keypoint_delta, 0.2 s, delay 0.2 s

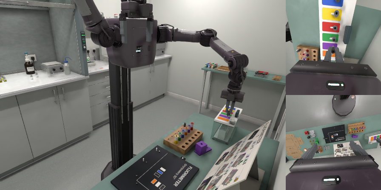R -20 53 678, 0 100 0, 74 0 68, 110. L 505 456 891, 0 100 0, 80 0 -60, 12. Base. Camera 639, 1 38 92, 100 -2 0

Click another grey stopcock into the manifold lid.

R500500500 L499516500497500504505500498 B500500500
